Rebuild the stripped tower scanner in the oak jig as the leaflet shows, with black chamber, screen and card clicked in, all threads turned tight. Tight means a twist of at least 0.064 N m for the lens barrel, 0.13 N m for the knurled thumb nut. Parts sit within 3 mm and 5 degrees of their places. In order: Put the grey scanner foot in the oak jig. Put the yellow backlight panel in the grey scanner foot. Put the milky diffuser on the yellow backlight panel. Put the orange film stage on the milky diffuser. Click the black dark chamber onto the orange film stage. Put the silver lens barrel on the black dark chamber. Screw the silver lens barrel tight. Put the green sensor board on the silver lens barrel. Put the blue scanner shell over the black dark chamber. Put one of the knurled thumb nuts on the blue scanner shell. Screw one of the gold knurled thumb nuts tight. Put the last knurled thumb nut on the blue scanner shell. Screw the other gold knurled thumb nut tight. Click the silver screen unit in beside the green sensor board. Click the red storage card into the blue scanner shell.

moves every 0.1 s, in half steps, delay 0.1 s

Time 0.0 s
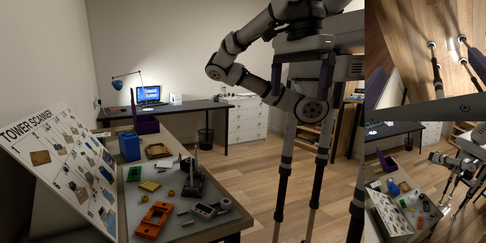C514 R568519364501600499465501593110e537496441

hold
R500496500
R500484500e500484500
R500470500e500468500
R500458500e500458500
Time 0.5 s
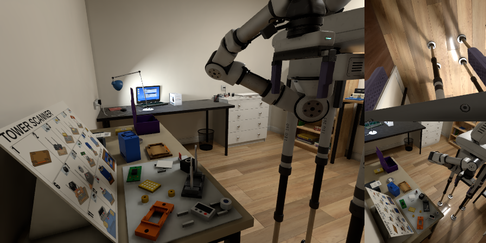C514 R568516364501600499465501593110e537495441

R500450500e502454499
R500450500e501454498
R500454500e499456498
R500458500e500458500
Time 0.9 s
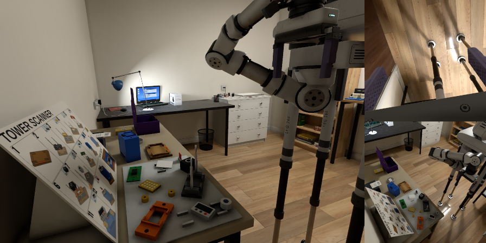C514 R568506364501600499464501593110e537485441

R500460500e500460500
R500460500e500460500
R500460500e500460500
R500460500e500460500
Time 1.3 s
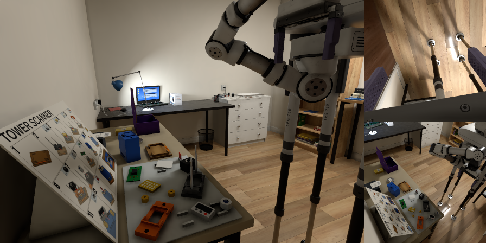C514 R568497364501600499465501593110e537476441

R500462500e500460500
R500468500e499462502
R500480500e497472503
hold
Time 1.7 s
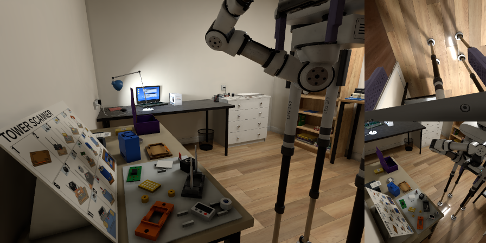C514 R568489364501600499465501593110e537467441

hold
hold
R500498500
hold
B501498500
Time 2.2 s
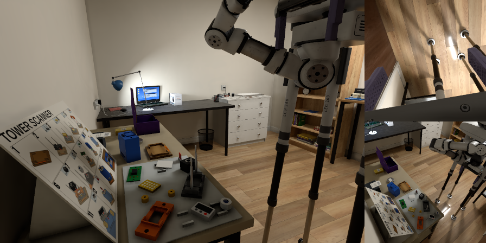C514 R568489364501600499465501594110e537466441

B503493500
B506485500
B509477500
B512470500
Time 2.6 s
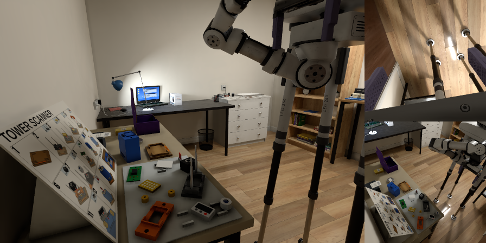C514 R566489366500600500465501593110e534466443

B514466500
B515463500
B515463500
B514464500
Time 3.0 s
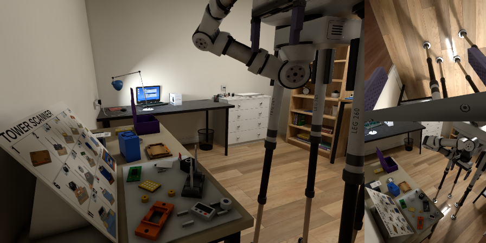C514 R555489378501600499465501593110e524466455

B513468500
B511473500
B508480500
B504488500
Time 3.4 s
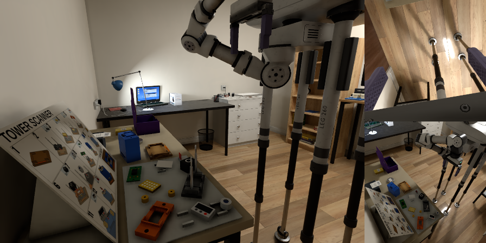C514 R544489389501600499465501593110e513466466

hold
hold
hold
hold
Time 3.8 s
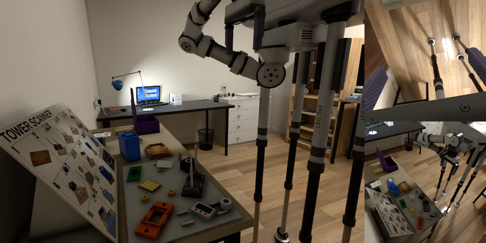C514 R542489392501600499465501593110e511466468

hold
hold
hold
R493508496500510500464
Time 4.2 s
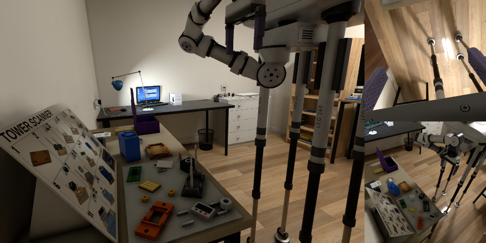C514 R542489391501600499465501593110e511466468

R485518491500524500500
R478530487500538500500
R471540483500548500500
R463546479500558500500
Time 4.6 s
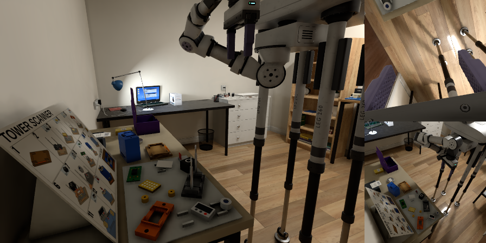C514 R539494389500600500485500599079e512465470

R461548477500564500500
R459550478498566501500e501502502
R458550476498566501500e490518494
R458552476500566500500e488518493
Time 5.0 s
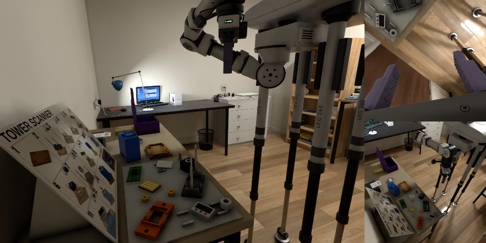C514 R529506384501600499538500592074e512465471

R458552476500566500500e482528486
R460550475500566500500e484526486
R461550477500566500500e493510489
R461550477499566502500e491518488
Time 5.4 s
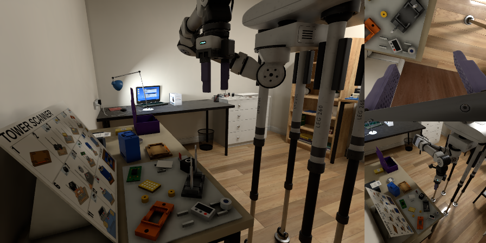C514 R521516380501600500574499568074e510469468

R458550476499566502500e483532484
R458552476500566500500e485526483
R458552476500566500500
R461554477498564501500
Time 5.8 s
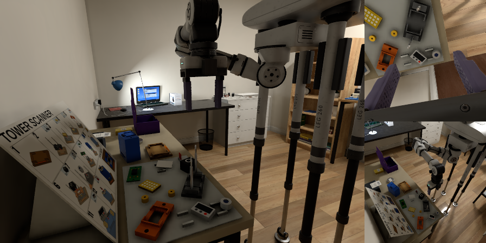C514 R511529374501600500598499518074e507474464

R463558479498562501500
R471568483500548500500
R480576489500532500500
R490566494498518501500
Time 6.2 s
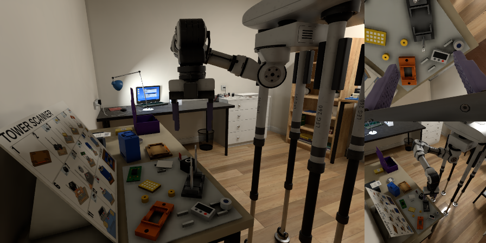C514 R505541371501600500599499484074e505477461

R495546497
R498524501
R500508500500500500500
R500502500
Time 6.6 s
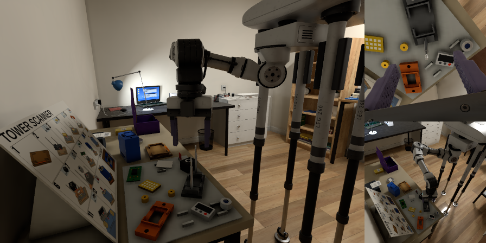C514 R504550370500600499598499479074e504481460

hold
hold
hold
R502518506
R504540514501500502500
